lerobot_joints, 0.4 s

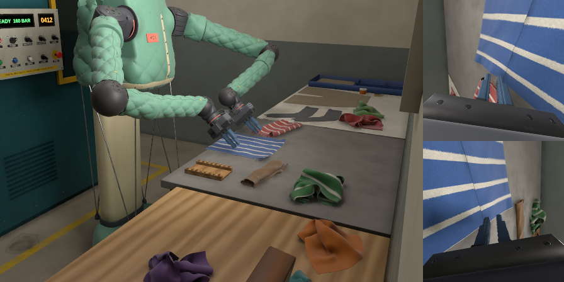R joints 60 46 -99 127 5 -78 3, 641 -118 844, 74 4 -67, 67 4 74, 15. L joints 70 41 -111 127 10 -88 17, 635 121 843, 73 11 -67, -67 -4 -74, 14. Torso joints 756. Base. Camera 1350 -1549 1393, -47 82 -32, 86 51 2
{"right_j1.pos": 60.2, "right_j2.pos": 46.4, "right_j3.pos": -99.3, "right_j4.pos": 127.2, "right_j5.pos": 4.8, "right_j6.pos": -77.5, "right_j7.pos": 3.2, "right_grip.pos": 13, "left_j1.pos": 70.4, "left_j2.pos": 41.0, "left_j3.pos": -111.1, "left_j4.pos": 126.6, "left_j5.pos": 9.7, "left_j6.pos": -87.7, "left_j7.pos": 16.8, "left_grip.pos": 13, "t1.pos": 756.3, "forward.pos": 0.0, "left.pos": 0.0, "turn_left.pos": 0.0}

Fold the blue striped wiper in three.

{"right_j1.pos": 58.7, "right_j2.pos": 47.2, "right_j3.pos": -101.2, "right_j4.pos": 132.1, "right_j5.pos": -2.3, "right_j6.pos": -82.3, "right_j7.pos": 6.2, "right_grip.pos": 19, "left_j1.pos": 70.1, "left_j2.pos": 42.7, "left_j3.pos": -114.5, "left_j4.pos": 132.5, "left_j5.pos": 1.1, "left_j6.pos": -89.2, "left_j7.pos": 17.9, "left_grip.pos": 19, "t1.pos": 755.1, "forward.pos": 0.0, "left.pos": 0.0, "turn_left.pos": 0.0}
